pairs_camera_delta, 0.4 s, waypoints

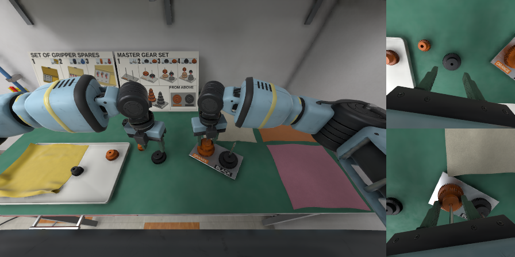R 54 51 513, 1 66 75, 99 -13 10, 51. L -147 68 476, 0 67 74, 98 13 -12, 60. Base. Head 0 49. Camera 1311, 0 -66 -75

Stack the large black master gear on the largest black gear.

R: position x=+0 y=-8 z=-9 grip=+2 | L: position x=+1 y=+0 z=+1 | base forward=+0 left=+0 turn_left=+0.0 | head pan=-0.1 tilt=+0.0
